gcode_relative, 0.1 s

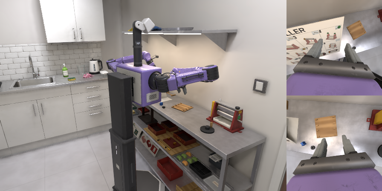R 446 -79 198, 50 7 -86, 13 -99 -1, 50. L 499 295 294, 47 -33 -82, -57 -82 0, 72. Base. Camera -701 -1054 691, 57 75 -33, 80 -61 -2

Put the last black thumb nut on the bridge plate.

T1 G91 G1 X-5.1 Y20.9 Z-18.1 A0.2 B4.0 C-2.0 S49.9
